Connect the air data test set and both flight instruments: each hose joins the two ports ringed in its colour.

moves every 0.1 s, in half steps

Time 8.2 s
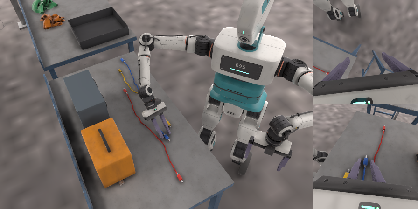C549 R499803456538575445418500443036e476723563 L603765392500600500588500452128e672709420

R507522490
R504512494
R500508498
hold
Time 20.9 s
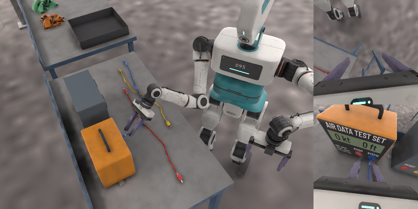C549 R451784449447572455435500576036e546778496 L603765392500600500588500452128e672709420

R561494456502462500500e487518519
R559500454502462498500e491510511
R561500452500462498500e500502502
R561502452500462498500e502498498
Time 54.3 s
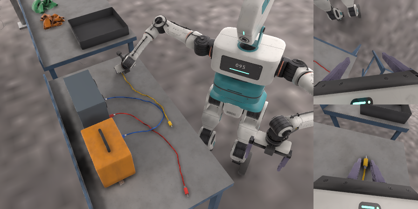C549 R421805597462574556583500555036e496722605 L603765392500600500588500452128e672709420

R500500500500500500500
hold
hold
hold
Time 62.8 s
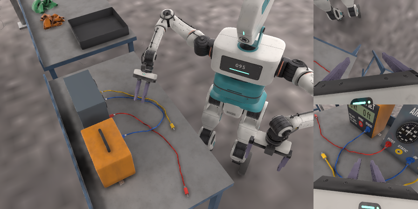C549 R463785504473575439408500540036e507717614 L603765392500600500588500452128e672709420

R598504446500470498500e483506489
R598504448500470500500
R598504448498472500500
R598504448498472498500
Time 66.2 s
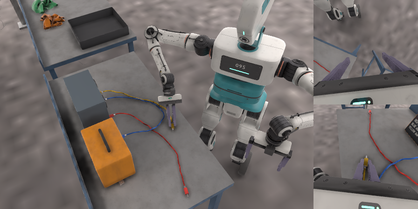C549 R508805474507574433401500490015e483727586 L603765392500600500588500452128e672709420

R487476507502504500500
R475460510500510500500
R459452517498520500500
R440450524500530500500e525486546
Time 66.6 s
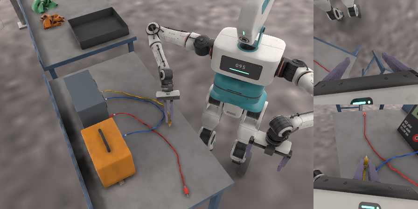C549 R502797477501574433400500499015e486724592 L603765392500600500588500452128e672709420

R424456533500534500500e533490550
R411468538500536500500e533490546
R405478542500536500500e530488536
R405484542500536500500e526494530
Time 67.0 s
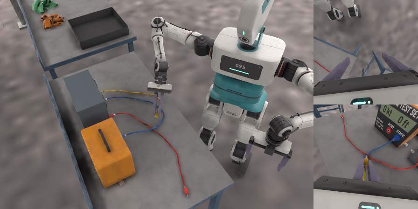C549 R484789485484575435403501525015e493721602 L603765392500600500588500452128e672709420

R405490544500536502500
R405490544500536502500
R405490544500538500500
R405490546502538500500e506504506
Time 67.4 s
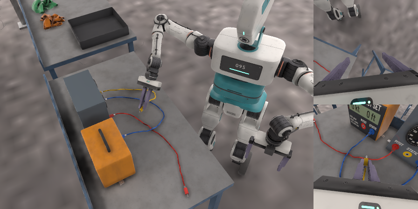C549 R463787495466574442414501551015e497720606 L604765392500600500588500452128e672709420

R405490546502536500500e504506504
R405492544500536502500e498504498
R407494544500536502500e494504494
R405498538500536502500e483508481
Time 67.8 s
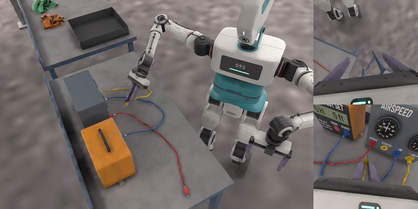C549 R444786504453575453429500570015e497721606 L603765392500600500588500452128e672709420

R404512528502536500500
R413522512500532500500
R434530498500526500500
R455528489500516502500
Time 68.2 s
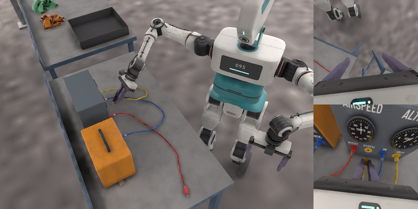C549 R423790508443575467451501587015e490723598 L603765392500600500588500452128e672709420

R473522488
R484514493
R492506495
R498502498
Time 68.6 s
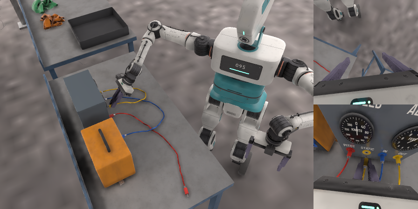C549 R418793506441574469453500588015e488724594 L603765392500600500588500452128e672709420

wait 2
R500500500
hold
R498500498
R494500496
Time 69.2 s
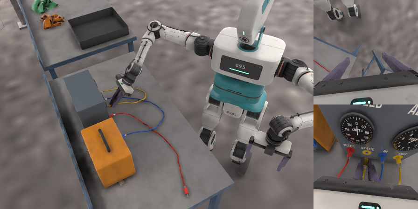C549 R418793506441574468453500588015e487724594 L603765392500600500588500452128e672709420

R490500493
R487500491
R485500491
R486500493
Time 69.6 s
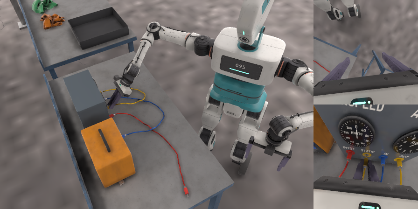C549 R416793504441575468453500588015e486724592 L603765392500600500588500452128e672709420

R486500493
R487498491
R488500493
R488500493500500502500
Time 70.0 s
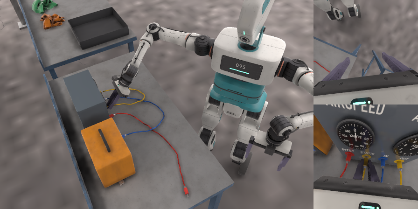C549 R414793504442575469453500588015e485725590 L604765392500600500588500452128e672709420

hold
hold
hold
R488500493
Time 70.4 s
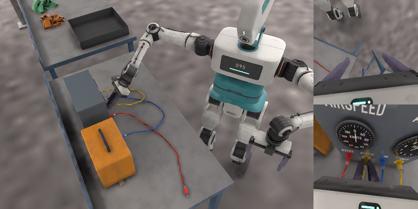C549 R414793503441575469453500589015e485725589 L604765392500600500588500452128e672709420

R483498489498500504500
R477498486
R471496484
R467494480495500508500
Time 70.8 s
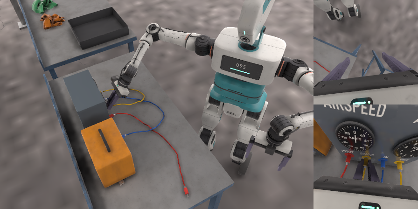C549 R413793503442576470454500589015e484725588 L604765392500600500588500452128e672709420

R463494478
R465494480493498510500
hold
R481496489495498508500
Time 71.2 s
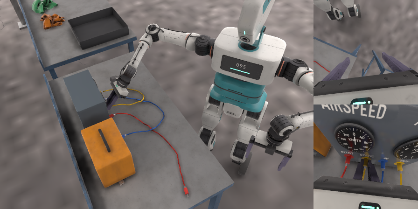C549 R412793502442576470454500589015e484725587 L604765392500600500588500452128e672709420

R490496493496500506500
R498498498498500504500
R504500500498500502500
R506500500
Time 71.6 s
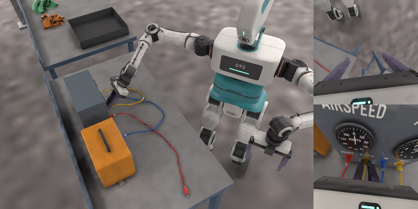C549 R412793502441575469454500589015e484725588 L603765392500600500588500452128e672709420

hold
hold
R502498500
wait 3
R500500500
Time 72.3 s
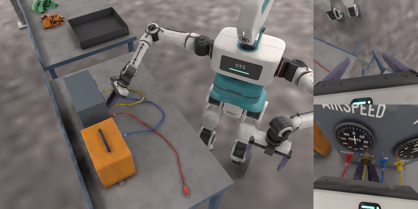C549 R412793502441575469454500589015e484725589 L603765392500600500588500452128e672709420

hold
hold
hold
R500500500500500500515
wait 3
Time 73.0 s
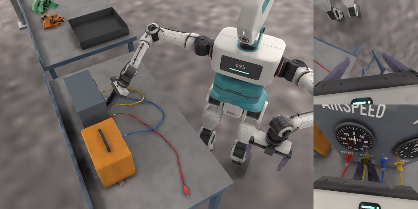C549 R412793502441575469454500589015e484725589 L603765392500600500588500452128e672709420

hold
hold
R504496502
R514484507
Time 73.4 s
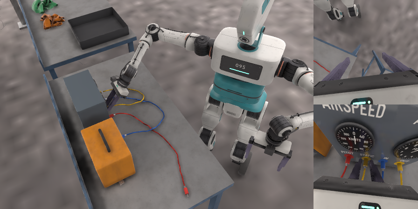C549 R412793503441575469453500589030e485725589 L603765392500600500588500452128e672709420

R526468508500498500500
R540456501500494500500
R553456483500490500506
R565468454500484500500
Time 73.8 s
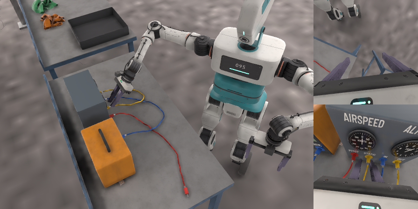C549 R419786503442574467451500587030e487724594 L603765392500600500588500452128e672709420

R573484431500478500500
R573496421500476500500
R570500418500476500500
R570502416500478498500
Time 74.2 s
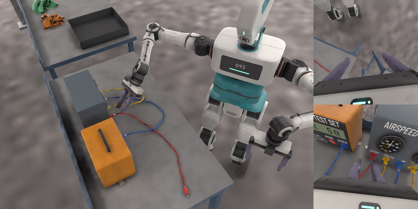C549 R437782485449574457436500576036e484725588 L603765392500600500588500452128e672709420

R572502417500478498500
R572502417500476500500
R572502417500476500500
R572502417500476500500
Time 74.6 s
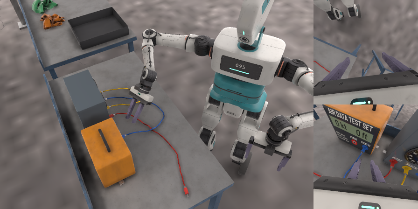C549 R452783467457575449423500564036e479727576 L603765392500600500588500452128e672709420

R570502418500476500500e482504437
R570502418498476500500
R572500419498478500500
R572502419500478500500
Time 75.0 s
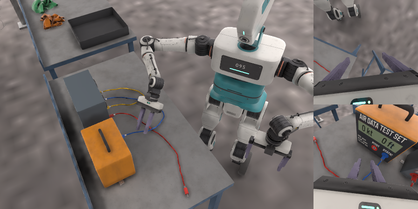C549 R468783449467574442413500549036e476729561 L603765392500600500588500452128e672709420

R572502419500476500500
R572502419500476498500
R572502419498476498500e505502422
R572500419498476500500
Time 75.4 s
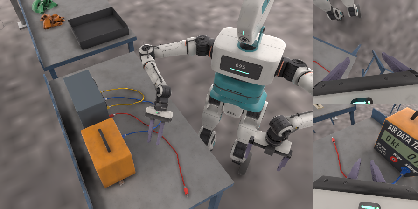C549 R482784432477575438406500535036e476731544 L603765392500600500588500452128e672709420

R571500421500478500500
R571500421500478500500
R571502421498476500500
R571502421498476500500
